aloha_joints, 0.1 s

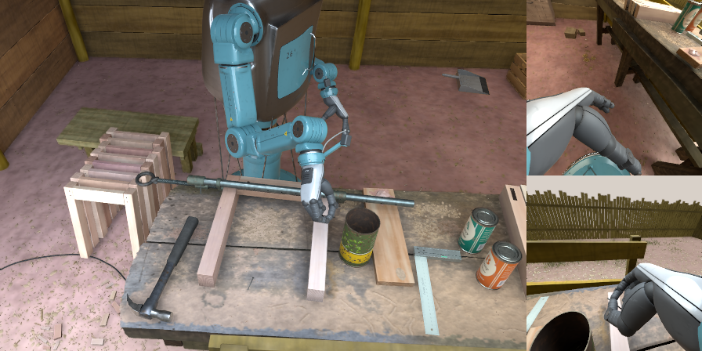R joints 23 16 14 113 -16 -88 84, 534 -473 168, 62 0 -78, 1 -100 0, 0, tips 18 39 106, 19 51 108, 7 44 67. L joints -29 -1 -19 128 3 -56 61, 276 42 -17, 2 -75 -67, -80 -41 43, 96, tips 15 12 123, 21 -106 124, 4 -106 125. Torso joints 276. Camera 771 -1095 931, -41 59 -69, 82 57 0
[-0.510, -0.009, -0.334, 2.231, 0.044, -0.986, 1.057, 1.00, 0.015, 0.012, 0.123, 0.021, -0.106, 0.124, 0.004, -0.106, 0.125, 0.403, 0.286, 0.239, 1.977, -0.285, -1.538, 1.466, 0.00, 0.018, 0.039, 0.106, 0.019, 0.051, 0.108, 0.007, 0.044, 0.067, 0.276]

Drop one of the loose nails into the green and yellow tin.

[-0.510, -0.008, -0.333, 2.227, 0.046, -0.982, 1.057, 1.00, 0.015, 0.012, 0.123, 0.021, -0.106, 0.124, 0.004, -0.106, 0.125, 0.500, 0.216, 0.098, 1.871, -0.458, -1.571, 1.616, 0.00, 0.018, 0.041, 0.105, 0.019, 0.049, 0.106, 0.007, 0.044, 0.066, 0.277]
